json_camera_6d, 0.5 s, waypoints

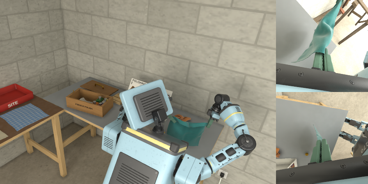R 474 227 1480, -29 87 41, -17 37 -91, 2. L 248 199 1511, 68 72 17, 0 22 -97, 2. Base. Camera 1137, 6 -88 -48
{"right": {"position": [0.474, 0.227, 1.480], "rotation": [0.942, 0.332, -0.042, -0.172, 0.374, -0.911], "gripper": 0.002}, "left": {"position": [0.248, 0.199, 1.511], "rotation": [0.735, -0.662, -0.148, 0.004, 0.222, -0.975], "gripper": 0.002}, "base": [0.000, 0.000, 0.000]}

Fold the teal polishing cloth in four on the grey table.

{"right": {"position": [0.477, 0.270, 1.475], "rotation": [0.938, 0.341, -0.059, -0.165, 0.289, -0.943], "gripper": 0.003}, "left": {"position": [0.246, 0.241, 1.506], "rotation": [0.722, -0.680, 0.128, 0.168, -0.007, -0.986], "gripper": 0.003}, "base": [0.000, 0.000, 0.000]}
